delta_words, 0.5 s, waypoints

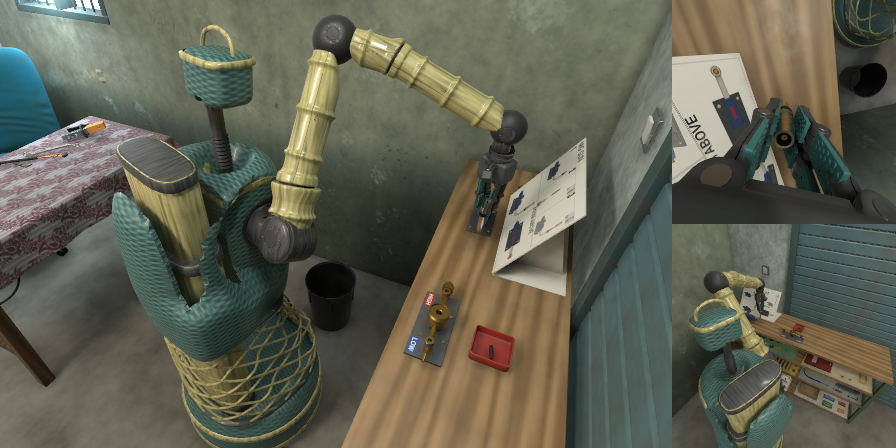R 426 695 947, 0 100 1, -57 -1 82, 19. Base. Camera 856, 0 63 78, 100 0 0

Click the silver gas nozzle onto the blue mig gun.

R up 1 away 1 tipaway 0 open 27 B500500500
